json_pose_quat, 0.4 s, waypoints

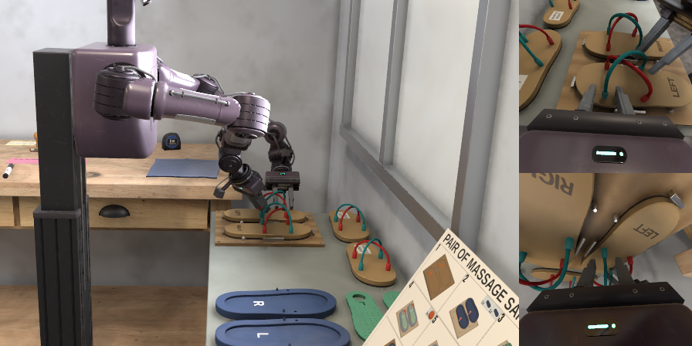R 443 166 63, 49 34 -80, -56 83 1, 36. L 521 233 45, 0 -80 -60, -100 1 -1, 36. Base. Camera 278 -1625 657, 8 96 -26, 100 -8 4
{"right": {"position": [0.443, 0.166, 0.063], "rotation": [0.299, -0.279, 0.908, 0.095], "gripper": 0.036}, "left": {"position": [0.521, 0.233, 0.045], "rotation": [0.317, 0.627, -0.636, 0.318], "gripper": 0.036}, "base": [0.000, 0.000, 0.000]}

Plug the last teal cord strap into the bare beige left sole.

{"right": {"position": [0.411, 0.138, 0.133]}, "left": {"position": [0.507, 0.281, 0.109]}}
